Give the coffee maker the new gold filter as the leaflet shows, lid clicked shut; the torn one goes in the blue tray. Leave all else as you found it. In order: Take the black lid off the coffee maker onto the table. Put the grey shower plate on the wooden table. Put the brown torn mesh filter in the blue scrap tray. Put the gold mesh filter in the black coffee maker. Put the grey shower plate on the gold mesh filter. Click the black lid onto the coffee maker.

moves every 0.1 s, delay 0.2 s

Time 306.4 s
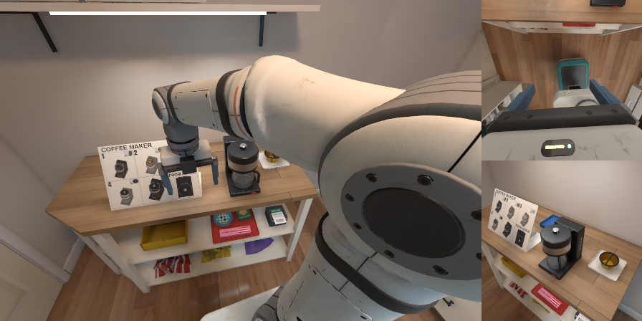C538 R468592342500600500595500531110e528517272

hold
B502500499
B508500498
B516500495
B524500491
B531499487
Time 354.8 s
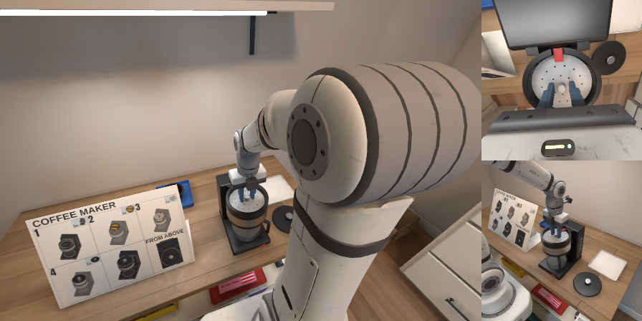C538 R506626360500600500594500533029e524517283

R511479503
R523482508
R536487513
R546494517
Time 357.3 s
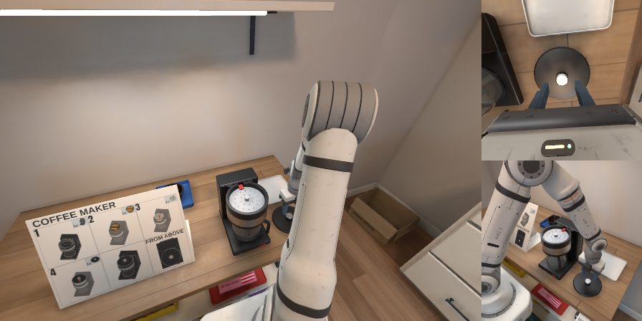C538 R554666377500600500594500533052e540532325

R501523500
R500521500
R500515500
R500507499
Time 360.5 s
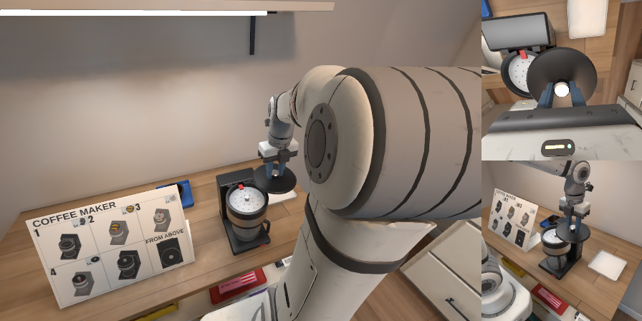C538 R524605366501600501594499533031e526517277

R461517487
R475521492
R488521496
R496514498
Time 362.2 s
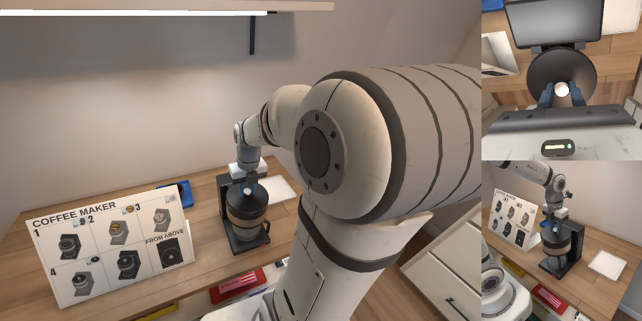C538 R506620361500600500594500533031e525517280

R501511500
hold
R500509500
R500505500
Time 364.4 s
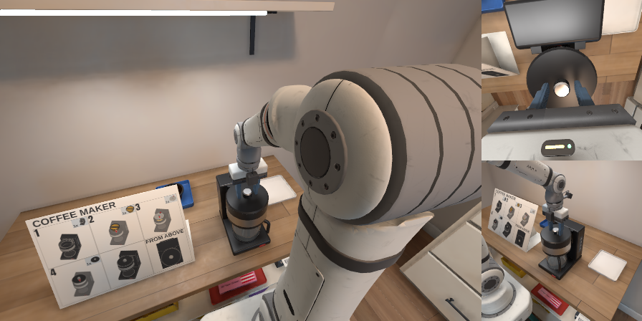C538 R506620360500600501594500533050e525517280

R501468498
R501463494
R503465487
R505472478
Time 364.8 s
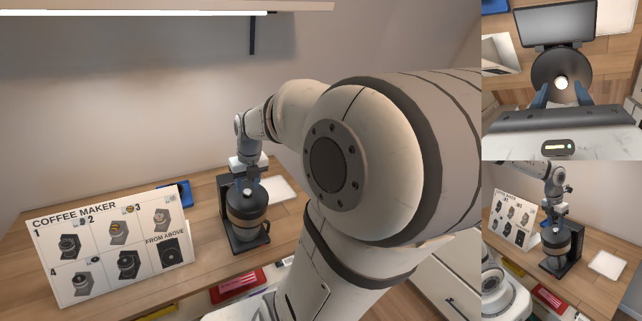C538 R506609360500600501594500533054e526517273

R507481471
R507489468
R506496474
R504499482
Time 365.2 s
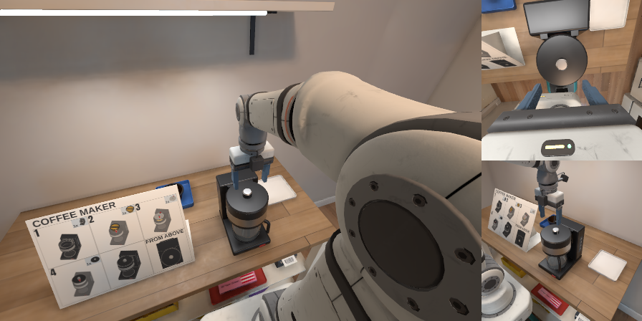C538 R509599350500600501594500533085e530518259

R502501492
hold
hold
hold
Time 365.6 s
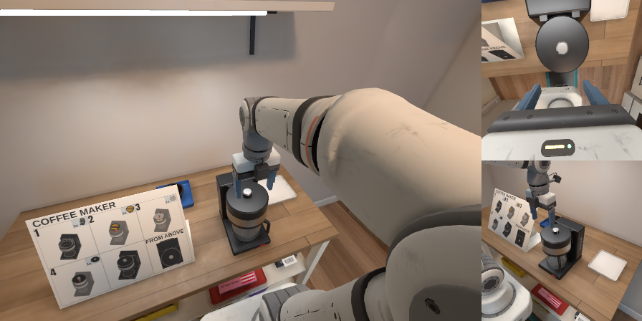C538 R510598343500600501594500533085e531519254

hold
hold
hold
hold
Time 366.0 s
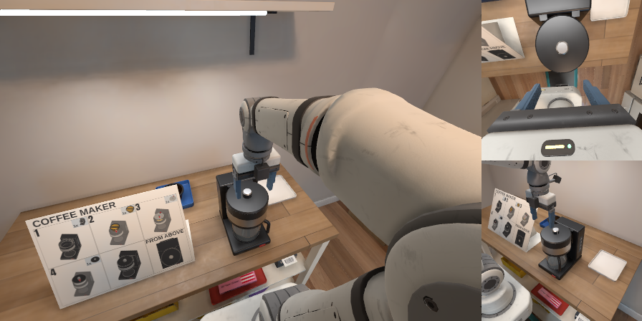C538 R510598343500600501594500533085e531519254

hold
hold
hold
hold
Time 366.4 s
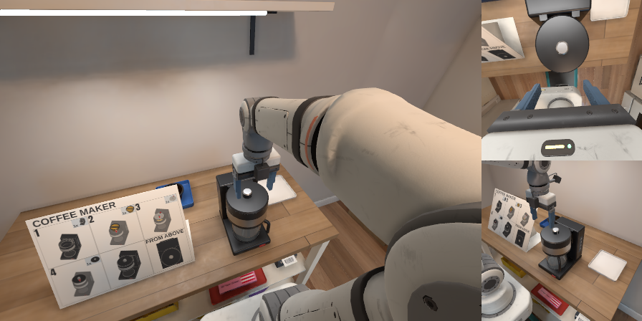C538 R510598343500600501594500533085e531519254

hold
hold
hold
hold
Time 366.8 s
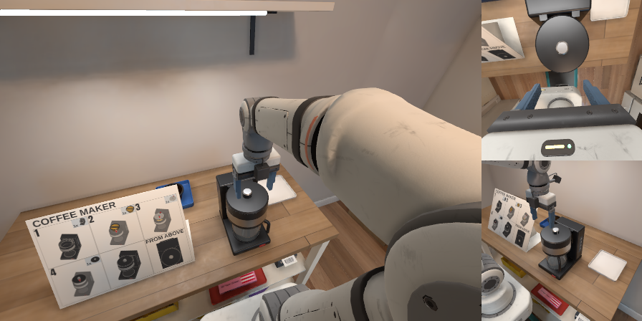C538 R510598343500600501594500533085e531519254

done
